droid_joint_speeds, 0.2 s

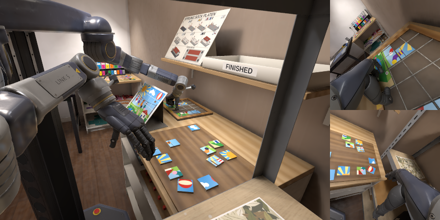R joints 32 77 -95 136 41 -103 98, 343 -80 174, 0 0 -100, 100 0 0, 96, tips 15 -12 123, 21 106 124, 4 106 125, -13 107 122, -28 104 102. L joints 84 70 -104 69 44 -90 124, 319 623 13, -1 0 -100, 62 -79 0, 28, tips 16 -17 107, 17 -77 108, 6 -44 64, -10 -42 58, -21 -41 52. Torso joints 623. Base. Camera 535 -444 458, -23 89 -39, 97 26 1

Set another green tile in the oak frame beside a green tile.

[0.00, 0.00, 0.00, 0.00, 0.00, 0.00, 0.00, 0.00, 0.000, 0.000, 0.000, 0.000, 0.000, 0.000, 0.000, 0.000, 0.000, 0.000, 0.000, 0.000, 0.000, 0.000, 0.000, 0.02, 0.01, 0.00, 0.03, 0.00, -0.02, 0.00, 0.73, 0.001, 0.016, 0.006, -0.003, -0.027, 0.012, 0.000, 0.000, 0.000, 0.000, 0.000, 0.000, 0.000, 0.000, 0.000, 0.000, 0.000, 0.000, 0.00]
